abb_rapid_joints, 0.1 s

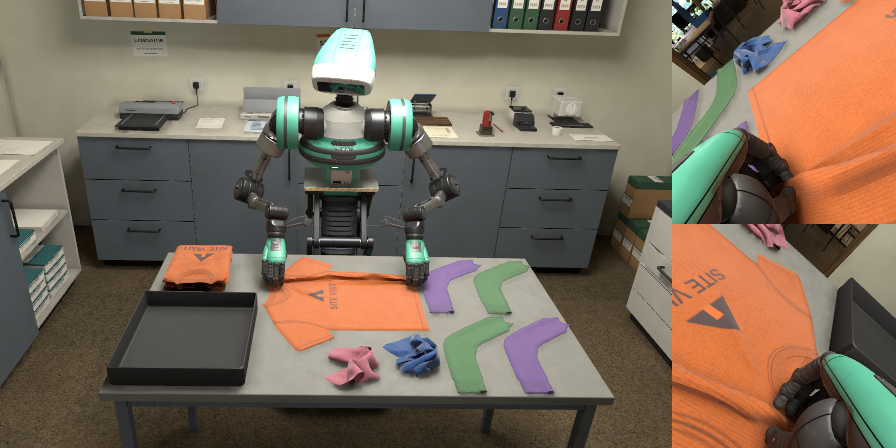R joints 3 28 -16 114 12 -70 26, 457 -212 16, 0 0 -100, 100 0 0, 19, tips 15 30 124, 21 64 126, 4 65 125, -12 64 122, -28 66 109. L joints 5 39 -22 115 16 -67 36, 450 217 15, 1 -1 -100, -100 0 -1, 2, tips 17 -45 119, 21 -62 124, 4 -63 124, -12 -64 122, -28 -66 109. Torso joints 318. Base. Camera 2074 -110 1012, -90 4 -44, 3 100 3
T_ROB_R: MoveAbsJ [2.7,28.1,-15.7,114.1,12.0,-69.8,25.9], vmax, fine, tool0;
T_ROB_R: g_MoveTo 19.2;
T_ROB_R: Set_thumb [15.3,30.1,124.4];
T_ROB_R: Set_index [20.6,63.8,125.6];
T_ROB_R: Set_middle [4.0,64.8,125.4];
T_ROB_R: Set_ring [-12.2,64.3,121.8];
T_ROB_R: Set_little [-28.1,66.5,109.4];
T_ROB_L: MoveAbsJ [4.8,38.9,-22.5,115.3,15.8,-66.7,36.1], vmax, fine, tool0;
T_ROB_L: g_MoveTo 2.0;
T_ROB_L: Set_thumb [17.3,-45.4,118.8];
T_ROB_L: Set_index [21.0,-61.8,123.6];
T_ROB_L: Set_middle [4.3,-63.0,123.6];
T_ROB_L: Set_ring [-12.2,-63.7,121.7];
T_ROB_L: Set_little [-27.8,-65.7,109.3];
Set_torso [318.2];
Set_base [0.0,0.0,0.0];

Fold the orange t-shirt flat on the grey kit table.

T_ROB_R: MoveAbsJ [2.6,28.1,-15.8,113.7,11.9,-69.6,25.9], vmax, fine, tool0;
T_ROB_R: g_MoveTo 0.0;
T_ROB_R: Set_thumb [16.3,48.1,118.4];
T_ROB_R: Set_index [20.6,54.8,122.6];
T_ROB_R: Set_middle [4.0,60.8,123.4];
T_ROB_R: Set_ring [-12.2,60.0,121.8];
T_ROB_R: Set_little [-27.0,62.1,109.4];
T_ROB_L: MoveAbsJ [4.8,38.9,-22.5,115.2,15.9,-66.7,36.1], vmax, fine, tool0;
T_ROB_L: g_MoveTo 1.7;
T_ROB_L: Set_thumb [16.3,-42.4,120.8];
T_ROB_L: Set_index [21.0,-59.8,123.6];
T_ROB_L: Set_middle [4.3,-62.0,123.6];
T_ROB_L: Set_ring [-12.2,-60.7,121.7];
T_ROB_L: Set_little [-27.1,-63.3,109.3];
Set_base [-0.1,0.0,0.0];
